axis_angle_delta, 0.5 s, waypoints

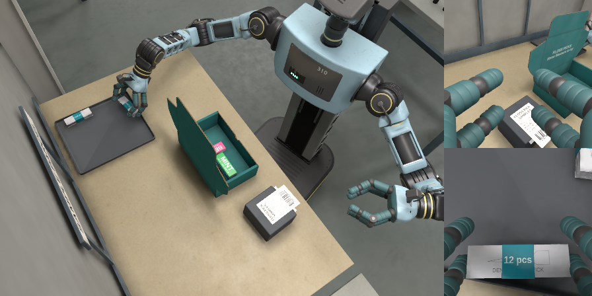R 562 -440 56, 62 -6 -78, -9 -100 0, 70, tips 19 -44 131, 19 43 131, -19 50 131, -19 -50 131. L 468 338 316, 54 -81 -24, -82 -57 8, 24, tips 19 20 131, 19 -20 131, -19 -20 131, -19 20 131. Base. Camera 938 280 1133, -39 -29 -87, -66 75 5

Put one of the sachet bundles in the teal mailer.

right position: -8.0 6.8 2.1; rotation: -0.01 -0.51 0.86 19.2; gripper: 7.1; thumb: 0.0 0.0 0.0; index: 0.0 0.1 0.0; middle: 0.0 -1.6 0.0; ring: 0.0 1.6 0.0
left position: 0.0 0.0 0.0; rotation: -0.14 -0.97 -0.20 0.1; gripper: 2.4; thumb: 0.0 0.0 0.0; index: 0.0 0.0 0.0; middle: 0.0 0.0 0.0; ring: 0.0 0.0 0.0
base: 0.0 0.0 0.0
